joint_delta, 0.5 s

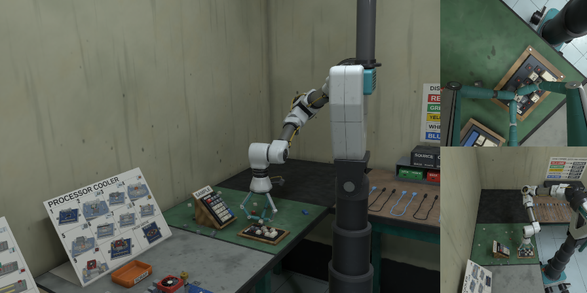R joints 61 48 -109 128 48 -74 2, 353 -140 29, 0 -1 -100, 4 100 -1, 10, tips 0 -4 166, 13 6 168, -13 6 167. Torso joints 503. Base. Camera -156 1266 724, 42 -88 -24, -91 -42 -6

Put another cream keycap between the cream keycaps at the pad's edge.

R463434500493466470645490t500499500i497500498m503500499 T501
